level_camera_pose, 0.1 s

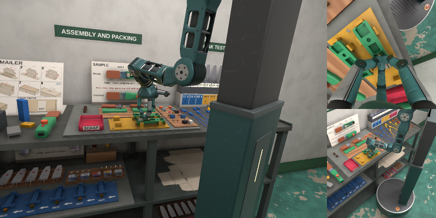R -59 291 899, 0 100 1, -66 1 -75, 0, tips 0 -5 152, 6 3 152, -5 3 152. Base. Camera 357, 2 27 96, 100 -8 0
R485573475500600501434501425000t500500500i500500500m500500500 B500500500

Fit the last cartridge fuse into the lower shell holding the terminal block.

R485573474500600500434500425044t500530479i467481469m535480467
